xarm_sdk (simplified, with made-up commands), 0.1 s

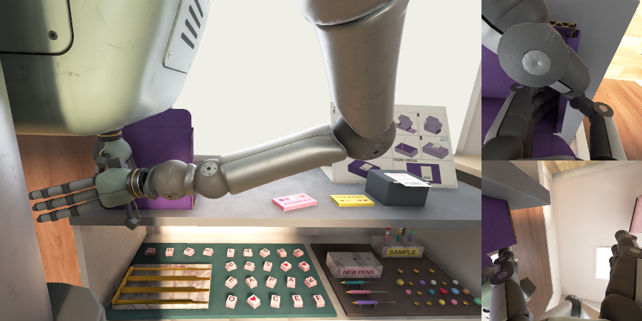R 366 160 801, 25 94 -21, -97 26 -1, 126, tips 0 -87 139, 23 87 140, 0 86 141, -23 87 141. L 515 141 745, 14 1 -99, -5 100 0, 4, tips 0 11 143, 23 -10 145, 0 -11 145, -23 -11 145. Base. Camera -163 -166 1029, 96 -4 -28, -4 -100 4
right.set_servo_cartesian([366.1, 159.6, 801.5, -178.4, 77.8, -103.3])
right.set_gripper_position(850)
right.move_thumb(0.0, -86.9, 138.9)
right.move_index(23.0, 86.6, 140.4)
right.move_middle(0.0, 85.9, 140.8)
right.move_ring(-23.0, 86.6, 140.7)
left.set_servo_cartesian([515.1, 140.9, 745.5, 179.8, 8.1, -177.0])
left.set_gripper_position(26)
left.move_thumb(0.0, 10.9, 142.7)
left.move_index(23.0, -10.2, 145.0)
left.move_middle(0.0, -10.6, 144.5)
left.move_ring(-23.0, -11.0, 145.1)
base.move(0.0, 0.0, 0.0)

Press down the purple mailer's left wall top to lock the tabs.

right.set_servo_cartesian([365.4, 166.4, 793.7, -178.4, 77.7, -103.4])
right.set_gripper_position(849)
right.move_thumb(0.0, -87.3, 138.7)
right.move_index(23.0, 86.5, 140.5)
right.move_middle(0.0, 86.0, 140.8)
right.move_ring(-23.0, 86.5, 140.2)
left.set_servo_cartesian([515.1, 141.0, 745.3, 179.7, 8.1, -177.0])
left.set_gripper_position(0)
left.move_thumb(0.0, -6.3, 134.1)
left.move_index(23.0, 0.5, 140.8)
left.move_middle(0.0, 0.3, 139.5)
left.move_ring(-23.0, 0.7, 140.2)
